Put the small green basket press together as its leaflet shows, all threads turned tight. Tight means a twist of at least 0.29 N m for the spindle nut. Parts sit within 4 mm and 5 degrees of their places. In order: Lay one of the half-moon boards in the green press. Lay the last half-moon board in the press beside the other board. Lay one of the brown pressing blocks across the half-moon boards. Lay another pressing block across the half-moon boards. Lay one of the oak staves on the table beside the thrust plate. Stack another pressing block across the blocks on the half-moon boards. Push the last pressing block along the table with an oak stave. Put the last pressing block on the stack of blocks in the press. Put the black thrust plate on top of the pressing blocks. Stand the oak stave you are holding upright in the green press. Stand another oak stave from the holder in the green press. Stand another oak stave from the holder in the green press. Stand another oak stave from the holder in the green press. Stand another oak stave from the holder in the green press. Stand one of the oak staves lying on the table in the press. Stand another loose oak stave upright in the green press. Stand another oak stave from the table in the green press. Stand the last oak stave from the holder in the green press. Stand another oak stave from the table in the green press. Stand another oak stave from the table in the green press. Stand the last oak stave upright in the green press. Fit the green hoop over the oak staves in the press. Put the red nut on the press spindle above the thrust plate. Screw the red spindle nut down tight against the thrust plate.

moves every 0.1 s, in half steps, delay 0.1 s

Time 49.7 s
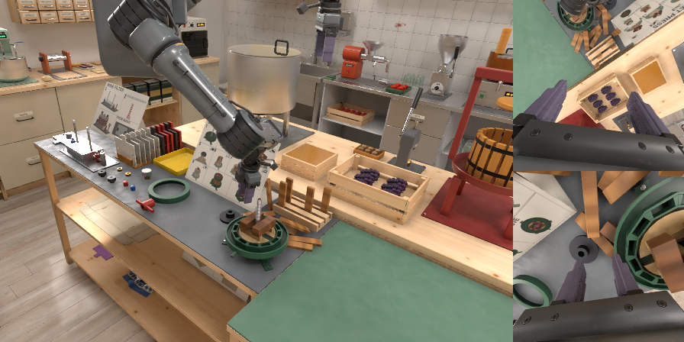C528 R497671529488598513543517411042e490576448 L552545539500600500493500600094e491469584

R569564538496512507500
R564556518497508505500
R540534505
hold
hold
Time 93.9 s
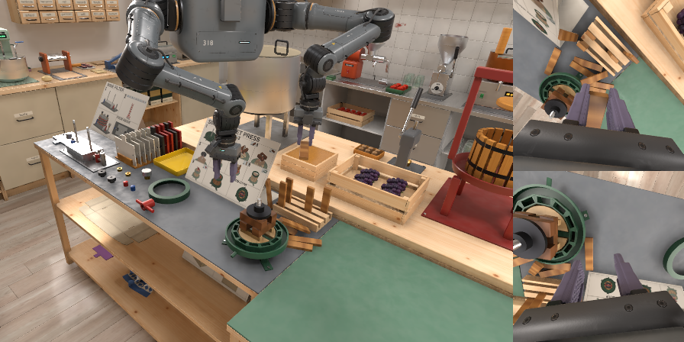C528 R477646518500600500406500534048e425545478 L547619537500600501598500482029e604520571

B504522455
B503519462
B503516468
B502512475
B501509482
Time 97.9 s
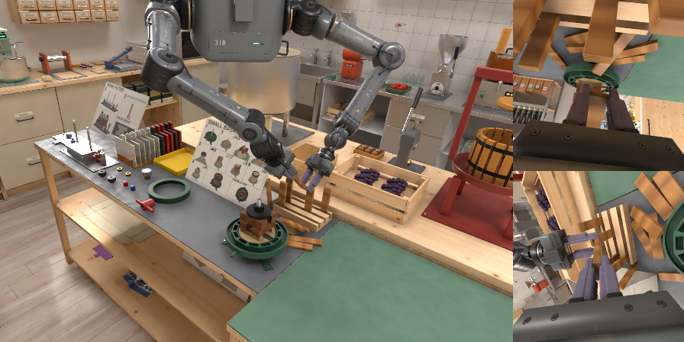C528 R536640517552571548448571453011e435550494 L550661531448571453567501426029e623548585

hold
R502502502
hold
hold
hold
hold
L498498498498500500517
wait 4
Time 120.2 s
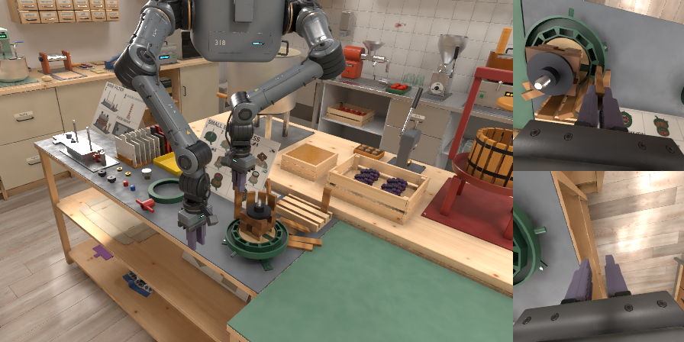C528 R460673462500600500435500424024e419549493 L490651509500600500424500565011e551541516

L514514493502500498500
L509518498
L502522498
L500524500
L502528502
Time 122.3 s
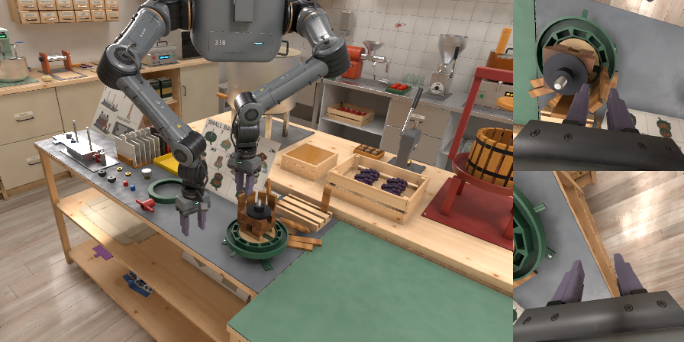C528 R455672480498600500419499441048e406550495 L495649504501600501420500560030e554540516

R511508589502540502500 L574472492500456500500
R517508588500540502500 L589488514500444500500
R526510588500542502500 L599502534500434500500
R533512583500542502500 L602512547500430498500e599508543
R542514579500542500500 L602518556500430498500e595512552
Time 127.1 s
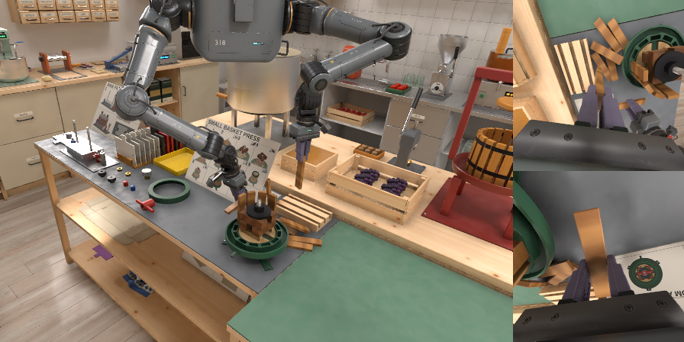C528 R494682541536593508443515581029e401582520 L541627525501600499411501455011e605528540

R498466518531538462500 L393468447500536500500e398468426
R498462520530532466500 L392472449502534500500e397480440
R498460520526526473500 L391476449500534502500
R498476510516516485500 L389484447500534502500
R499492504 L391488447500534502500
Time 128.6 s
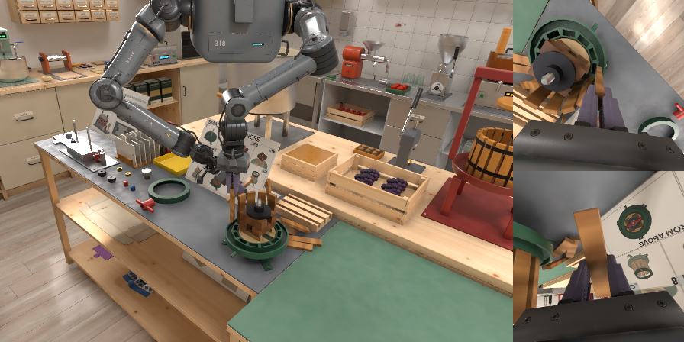C528 R493671546569571514479501598029e381580531 L485649498500600500402501518011e544540516

hold
hold
L510502500
L520508502502502502500
L518514502
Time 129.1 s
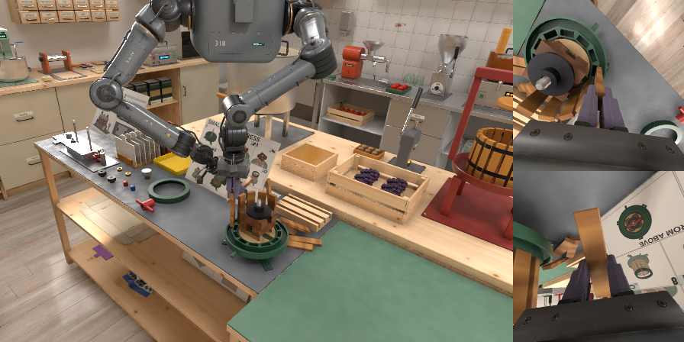C528 R493671546569571514479501598029e381580531 L486651498500600499402500518011e545541516

L510516500
L502520500
L500524500
L500528500
L500528500500500500513
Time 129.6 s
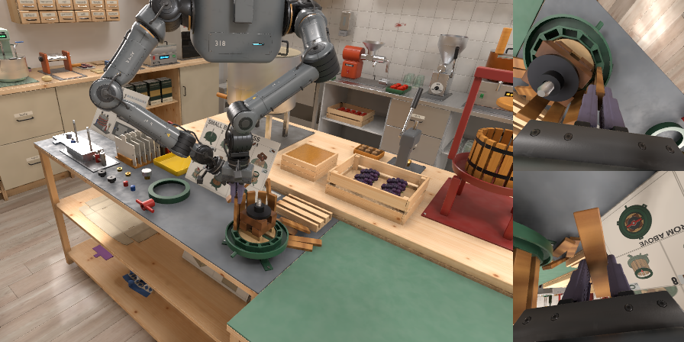C528 R493671546569571514479501598029e381580531 L488657498499600500402499518011e546544517

L500516500
hold
L502502500
hold
L500500500
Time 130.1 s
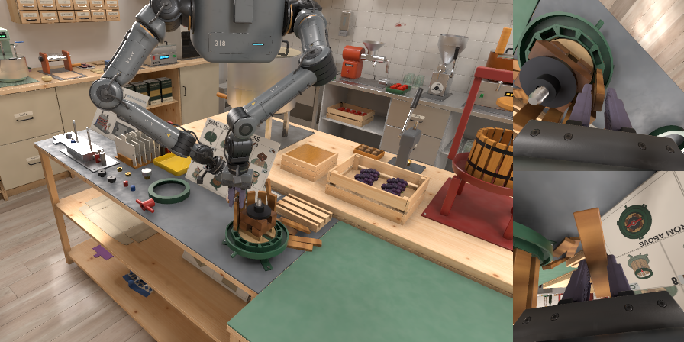C528 R493671546569571514479501598029e381580531 L488660499499600500402499518024e545547518

hold
hold
hold
hold
R477490495 L500480500
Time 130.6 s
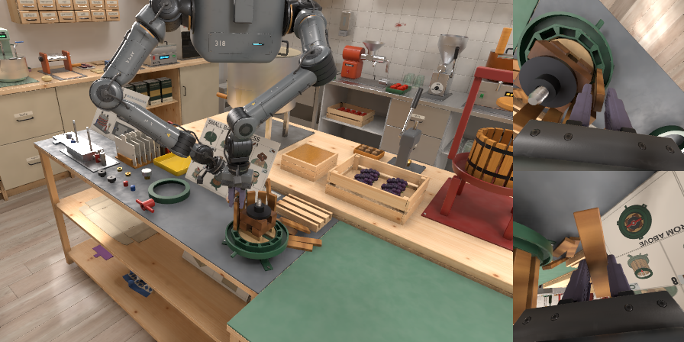C528 R493671546569571514479501598029e381580531 L488660499499600500402499518024e545547518

R452482487 L502456502500500500506
R437478488 L498438508498496508500
R438478494 L503428521498490518500
R453482490 L511430550496482534500
R470484479e481470494 L514440575495476550500
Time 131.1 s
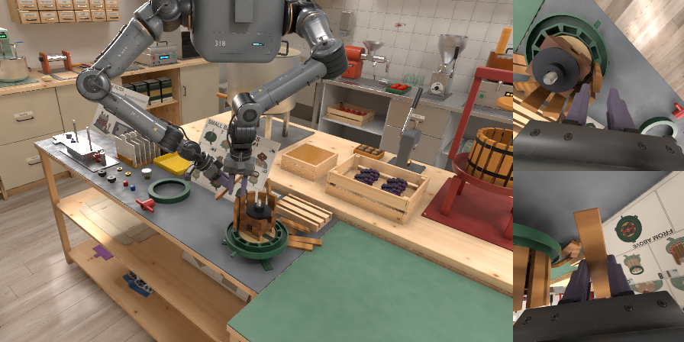C528 R479666543569571514479501598029e369571532 L489645502489599497401490513030e564539518

R494486472 L518456592499472559500
R508488463 L517472596502472564500
R522492458 L517496590503476558500
R531492454 L517520578504480548500
R521494470 L514544558502486537500
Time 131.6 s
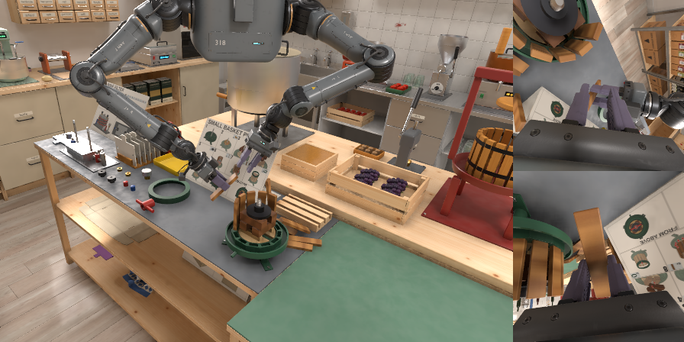C528 R479663535569571514479501598029e370568529 L493637524446583489417445492030e599548540

R507498489 L510558539502490527500e523546563
L503544521
hold
L502502500500500502500
hold
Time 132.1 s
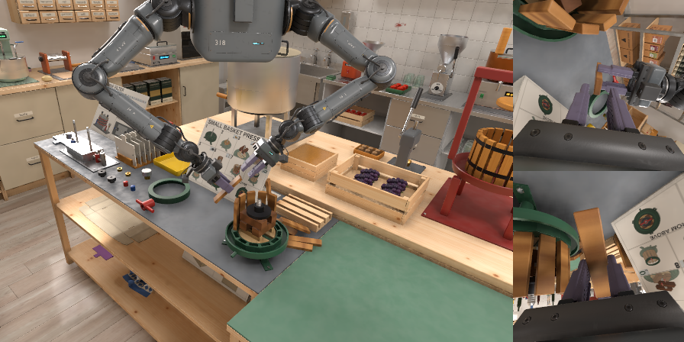C528 R482662531569571514479501598029e372569527 L495647533431571485431429485030e607557555

hold
L480520498
L464538496500498500480
L462538496
L472528496
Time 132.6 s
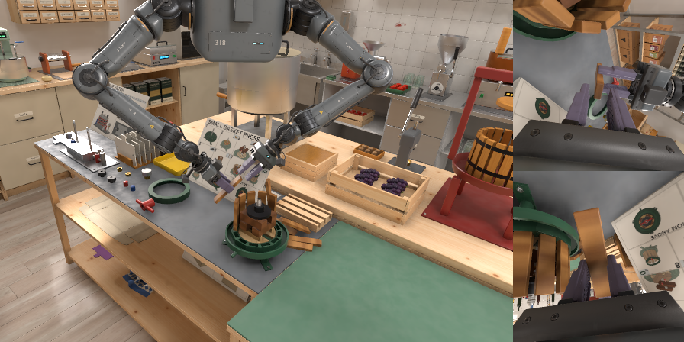C528 R482662531569571514479501598029e372569527 L491652533431570485431429485030e603561554

L486514497
hold
hold
L502500500500500500494
L500500500500500500494
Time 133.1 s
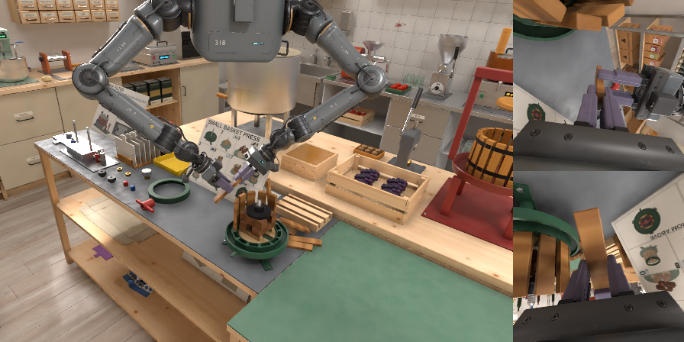C528 R482662531569571514479501598029e372569527 L487655533431570485431429485012e599565552

L500500500500500500495
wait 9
R500498500500500500517
hold
hold
hold
hold
L500500500
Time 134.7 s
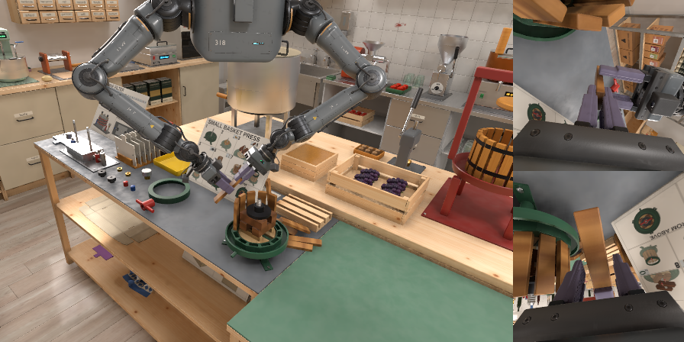C528 R482662531569571514479501598046e372569527 L487655533431570485431429485011e599565552

R494496499 L506504499501500496500
R484486497 L521510497502500492500
R475470494 L523498487503498488500
R469458493 L517474471505498485500
R473448494 L506446454507498479500e489450448
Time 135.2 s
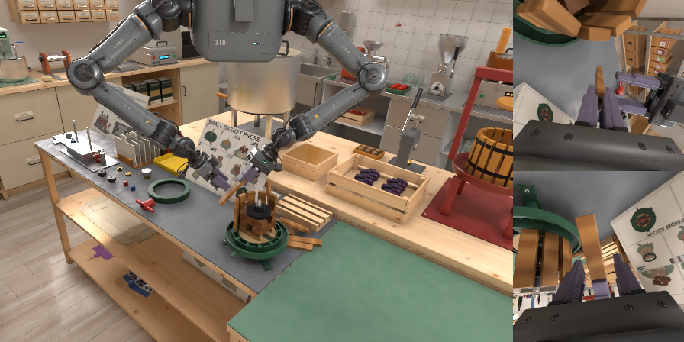C528 R478657530569571514479501598046e369566527 L491655531436575485427434483011e600563551

R485438495 L499424440508498475500e475436429
R498428498 L496414434508496471500e459426419
R512418501 L492412433509496469500
R518416504 L489410430509496467500
R516424503 L489412430510494465500
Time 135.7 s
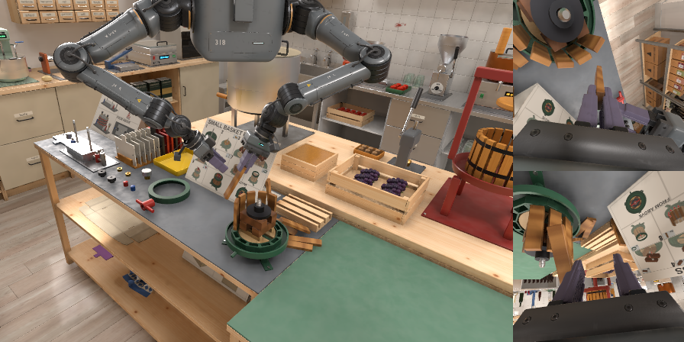C528 R477635530569571514479501598046e361554527 L491631512460591491412459475011e588541529

R510446502 L487414428510494465500
R504478501 L484418425510494465500
L483432429507494467500e389422455
L485456439507496471500e396440469
Re500500500 L488488452505498477500e412456482
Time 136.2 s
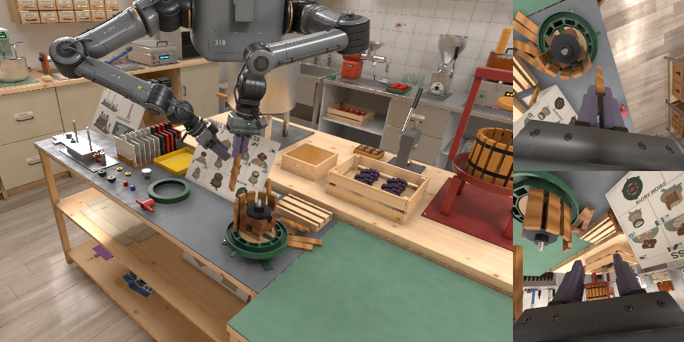C528 R478629530569571514479501598046e360552527 L487612493490599498406490468011e561521515

L491520465503498484500e428476490
L497556479503498488500
L498588489
L498606498498500498500
L500612500
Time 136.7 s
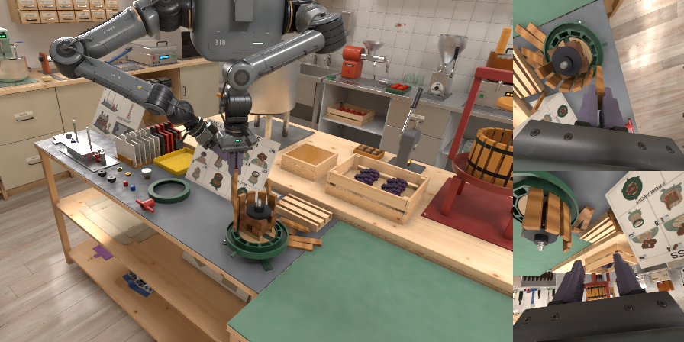C528 R478629530569571514479501598046e360552527 L486630487500600500406500467011e546527514

L498608500
L500598500
L502570500
L500530502
hold
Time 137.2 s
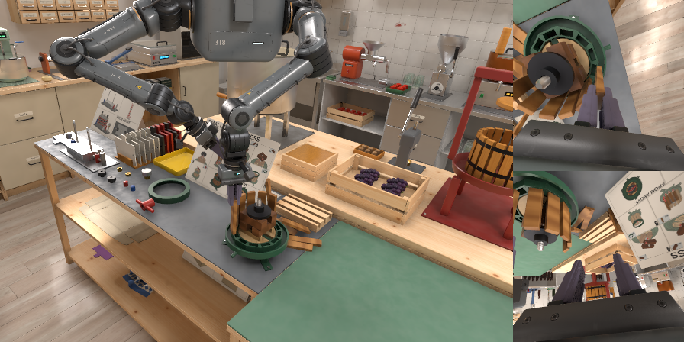C528 R478629530569571514479501598046e360552527 L486651487500600500406500467011e541540516

hold
hold
L509502506500498500500
L515506514498498500500
L514512511
L506516508
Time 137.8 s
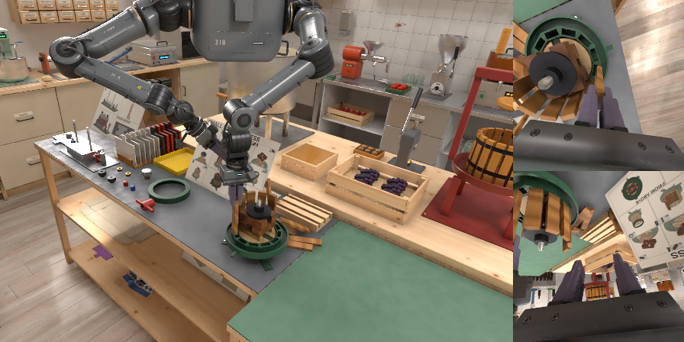C528 R478629530569571514479501598046e360552527 L488652489500600499406500466011e543541516

L502520502
L500524500
L500528500
L500528500500500500513
L500516500
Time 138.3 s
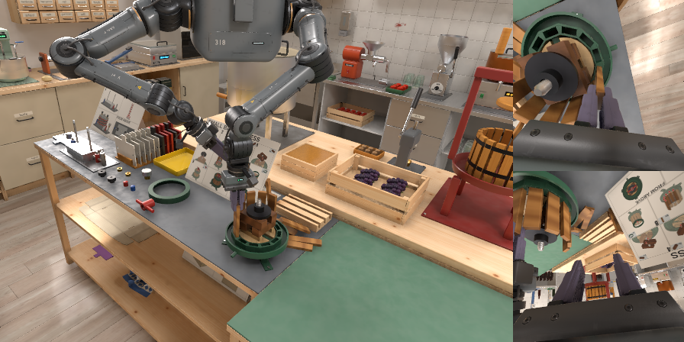C528 R478629530569571514479501598046e360552527 L489658489500600499406500466011e542545517

hold
hold
hold
L500500500
hold
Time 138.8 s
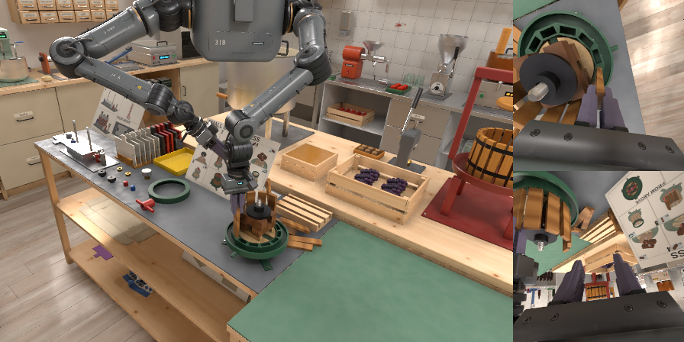C528 R478629530569571514479501598046e360552527 L489660489500600499406500466024e541546518

hold
hold
hold
hold
L500480500
L502460500500498500524
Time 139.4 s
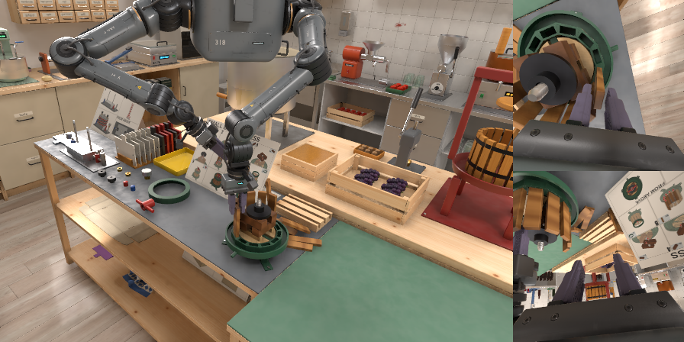C528 R478629530569571514479501598046e360552527 L489660489500600499406500466024e541546518

L508446502499488504500
L522446511500478508500
L549458521499466512500
L573472531500454516500
L591486541505442522500
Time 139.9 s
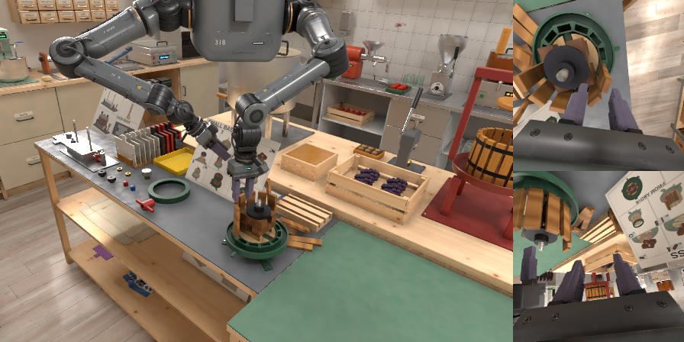C528 R478628530569571514479501598046e360552527 L494647492495600497413494451042e557540517

L599498545506436526500
L600510547510434527500
L600520547512434527500e632518597
L597532544515438526500
L593542543517442526500
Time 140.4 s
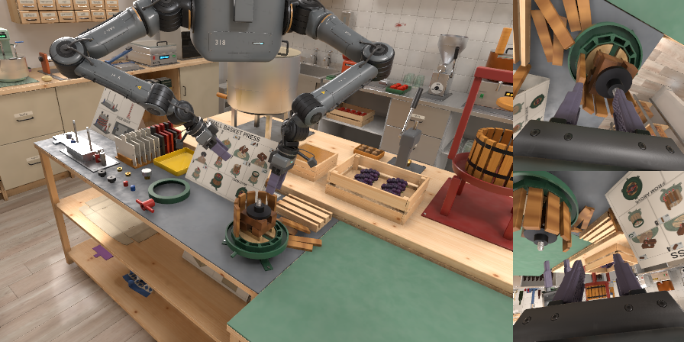C528 R478629530569571514479501598046e360552527 L521647504474596494459484410048e598544537

L587552540517446524500
L582566535518452522500
L568578527514460520500
L554588524513468515500
L535592518512478511500e481542510
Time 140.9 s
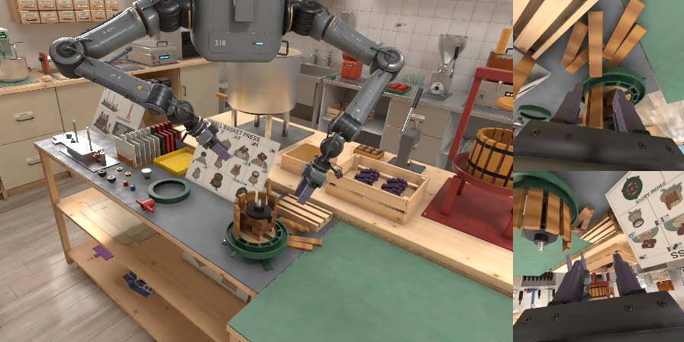C528 R479628530569571514479501598046e360552527 L544664515456590492510496401048e613552561

L517582508506484508500e472542496
L506548501
L502514502502498500500
hold
L501498496
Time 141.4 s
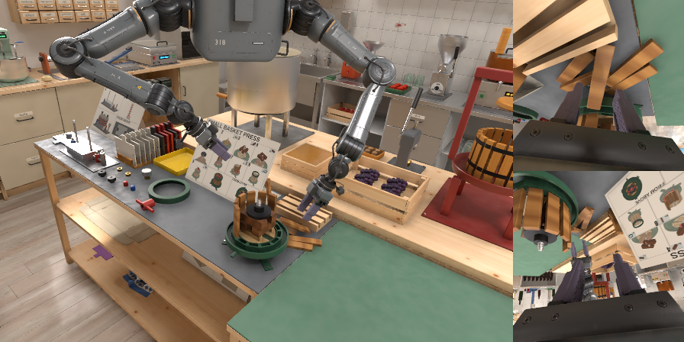C528 R478629530569571514479501598046e360552527 L549680517452587492522503403048e609560562

L498506500
L484530497
L471554493502502500500
L468554497
L476540497502500500500
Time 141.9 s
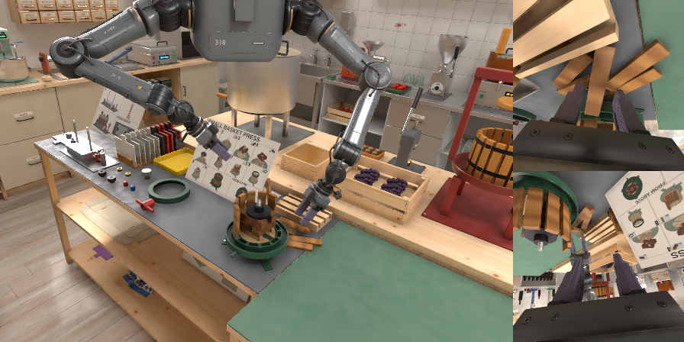C528 R478629530569571514479501598046e360552527 L545688516451587493521504402048e602567559

L490522500
hold
hold
L502500500500500500460
L500500500500500500460
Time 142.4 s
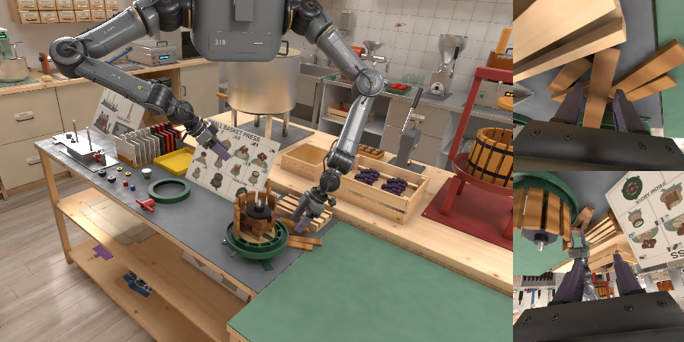C528 R478629530569571514479501598046e360552527 L543692516451587493522505403048e599569558

L500500500500500500460
hold
L500500500500500500460
hold
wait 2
R540508495485486501484e538522466 L500486500
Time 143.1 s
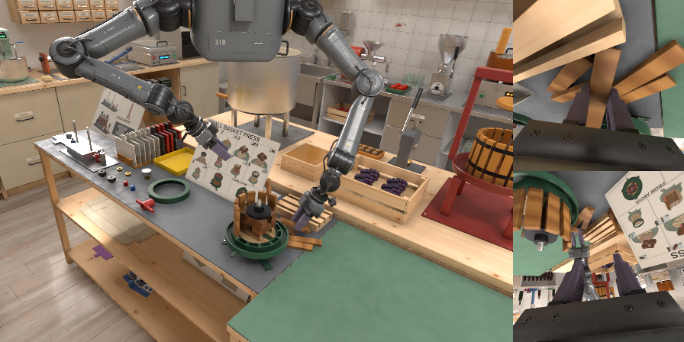C528 R478629530569571514479501598046e360552527 L543692516451587493522505403029e599569558

R581518487470470504500 L500470500500500502500
R598522483457454507500 L506454499496500507500
R589522485449444509500 L499444504496500518500
R579522487448440511500 L492442508493500533500
R571518487450436511500e614502437 L492444510488500546500e532488542
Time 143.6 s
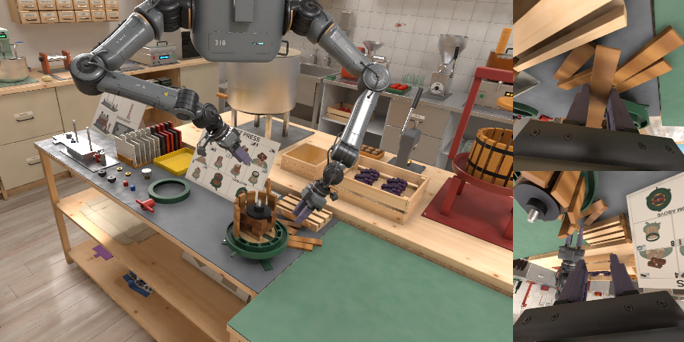C528 R498633527561578513448527581030e381561512 L542683517446584492522504402029e606565562

R566518490452434512500e617490442 L494448517484498554500e521502546
R566518488454434512500e622484451 L496450520483498556500
R577520486459432511500e632480460 L497450524484498552500
R585520484462434512500 L499450522488498543500
R589520485471444510500 L503468515493500523500
